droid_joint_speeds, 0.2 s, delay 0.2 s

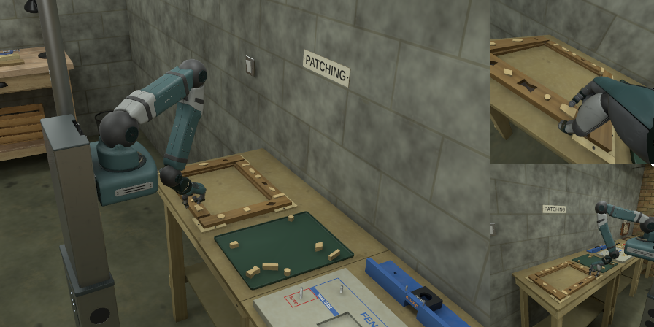R joints -26 68 140 -69 30, 347 172 54, -1 33 -94, 100 4 0, 21, tips 15 22 124, 16 72 126, 6 43 74. Torso joints 862. Base. Camera -255 -1377 1073, 42 78 -46, 88 -47 0

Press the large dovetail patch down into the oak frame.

[0.01, 0.08, -0.06, -0.02, -0.02, 0.78, 0.000, 0.000, 0.000, 0.000, 0.000, 0.000, 0.000, 0.000, 0.000, 0.000, 0.000, 0.000, 0.00]
